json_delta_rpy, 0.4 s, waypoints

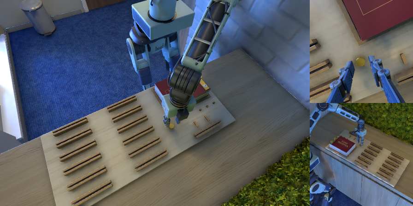R 533 -238 70, 0 1 -100, 19 98 1, 36. Base. Camera 716 -445 687, -41 26 -87, 49 87 3

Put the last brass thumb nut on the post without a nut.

{"arm": {"position": {"x": 3.3, "y": -2.9, "z": -26.4}, "rotation": {"roll": -0.6, "pitch": -0.4, "yaw": 0.3}}, "base": {"forward": 0.1, "left": 0.0, "turn_left": 0.0}}
